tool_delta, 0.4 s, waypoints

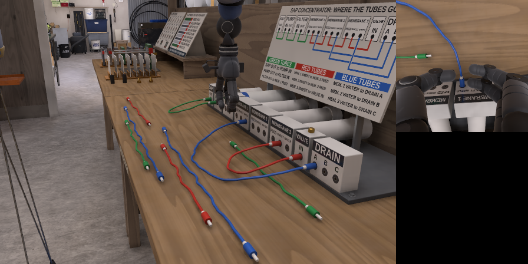R 98 304 1123, 1 100 1, -17 0 98, 23, tips 0 -24 158, 15 22 160, -15 22 160. Base. Camera 391, 0 32 95, 100 0 0

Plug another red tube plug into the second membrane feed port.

R607557488501501555500t500500500i500501500m500500500 B500500500
